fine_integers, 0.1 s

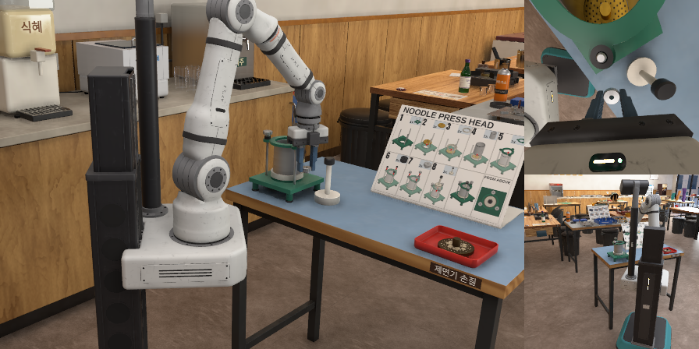R 368 234 122, 0 0 -100, 96 27 0, 29. Base. Camera 49 -1415 656, 11 94 -32, 99 -11 3
36821,23446,12223,18921,25053,-8,2886,0,0,0

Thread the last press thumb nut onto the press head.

36323,25122,17104,12424,28832,-2,0,26,5,0
